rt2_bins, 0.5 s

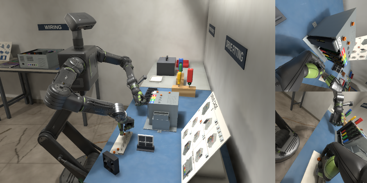R 321 -300 19, 0 0 -100, 26 97 0, 9, tips 18 30 106, 18 64 108, 6 43 74, -10 40 66, -21 39 60. L 408 -63 111, -1 -100 4, -53 4 84, 0, tips 15 -44 124, 21 -54 126, 4 -51 125, -13 -51 121, -28 -53 109. Base. Camera 457 -1319 676, -5 93 -37, 100 4 -3

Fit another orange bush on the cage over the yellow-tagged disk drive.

0 128 133 113 128 128 128 232 128 128 128 128 128 128 128 128 128 128 128 128 128 128 128 128 128 128 128 128 128 255 128 128 128 128 128 128 128 128 128 128 128 128 128 128 128 128 128 128
